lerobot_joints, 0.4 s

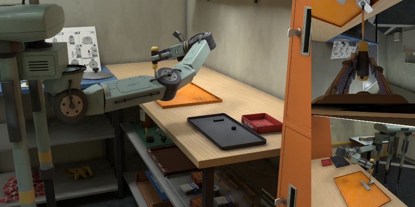R joints -20 88 -58 44 -43 97 -71, 560 546 186, -82 48 -32, -51 -86 0, 32. Torso joints 491. Base. Camera 407 -1175 482, 8 95 -29, 100 -9 -2
{"j1.pos": -20.0, "j2.pos": 87.8, "j3.pos": -57.5, "j4.pos": 44.0, "j5.pos": -43.2, "j6.pos": 97.1, "j7.pos": -71.0, "grip.pos": 27, "t1.pos": 491.0, "forward.pos": 0.0, "left.pos": 0.0, "turn_left.pos": 0.0}

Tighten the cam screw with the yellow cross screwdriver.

{"j1.pos": -16.4, "j2.pos": 85.7, "j3.pos": -57.7, "j4.pos": 51.4, "j5.pos": -44.1, "j6.pos": 91.4, "j7.pos": -67.4, "grip.pos": 1, "t1.pos": 490.7, "forward.pos": 0.0, "left.pos": 0.0, "turn_left.pos": 0.0}
